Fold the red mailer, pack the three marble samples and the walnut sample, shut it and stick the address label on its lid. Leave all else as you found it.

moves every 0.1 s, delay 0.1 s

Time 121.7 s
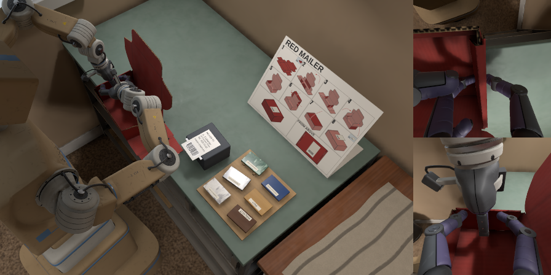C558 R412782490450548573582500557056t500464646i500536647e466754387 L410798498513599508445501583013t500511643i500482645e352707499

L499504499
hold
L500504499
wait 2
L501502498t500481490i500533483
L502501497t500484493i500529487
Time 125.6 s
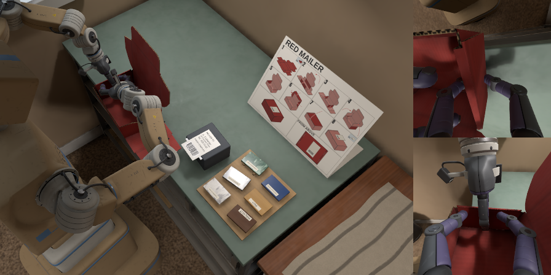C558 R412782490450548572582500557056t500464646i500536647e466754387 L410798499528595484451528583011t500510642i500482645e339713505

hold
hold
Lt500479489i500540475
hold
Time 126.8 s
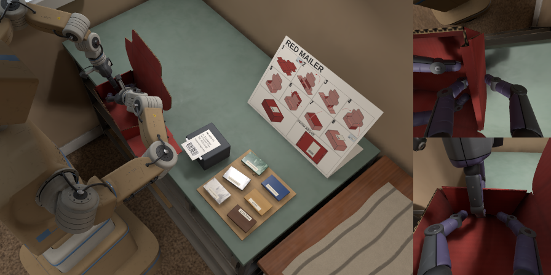C558 R417796490456559567583500555056t500464646i500536647e464753389 L411799498522597495448516584011t500510642i500483645e344711503

R498515503498500499500
R498507502
R499501499
hold
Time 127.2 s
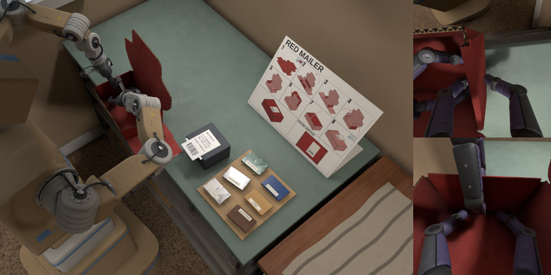C558 R416802491457562565583500555056t500464646i500536647e461753392 L411799498522597495448516584011t500510642i500483645e345711503

hold
R498499502
R496499504
R496499504
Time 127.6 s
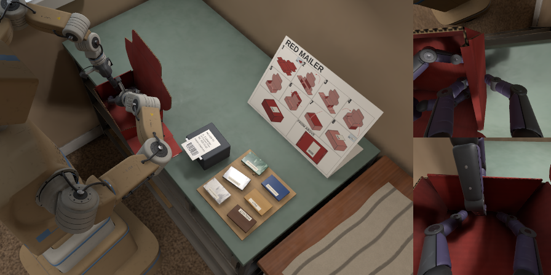C558 R415802492457562565584500555056t500464646i500536647e460753392 L411799498522597495448516584010t500510642i500483644e344711503

R496498504
R495498505
R494498506
R494497506
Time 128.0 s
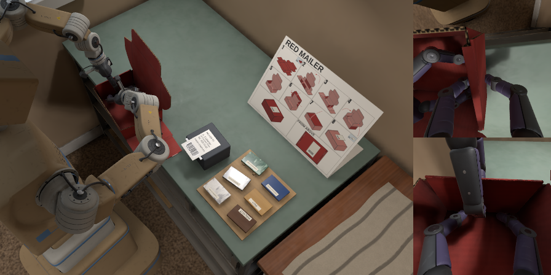C558 R415802493457562565584500555056t500463646i500535646e458752394 L410799499521598496447515584009t500511643i500485644e344711503

R494497505t500501500
hold
R495497503i500501501
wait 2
R494496505t500502500 L503501493
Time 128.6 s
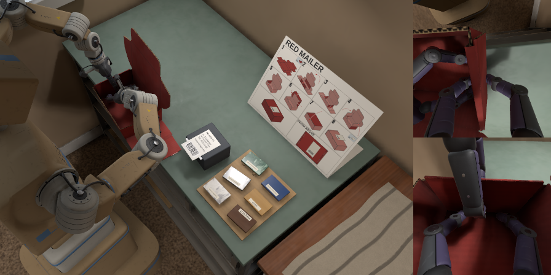C558 R414802494457563565584500555056t500463646i500535646e457752395 L410799500521598496447515584009t500512643i500487644e344711503

R493495506 L504502492
R493494507 L505503490t500474486i500533478
R492492508 L505504489
R491491508i500501502 L506505488
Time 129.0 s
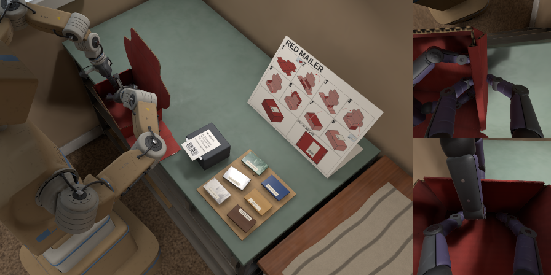C558 R414802495457564564584500555056t500463646i500535646e456751396 L410799499521598497447514583008t500514643i500489643e345711503

R491489509i500502502 L506505488
L506505488498502499500
Rt500502500 Li500527481
R492491506
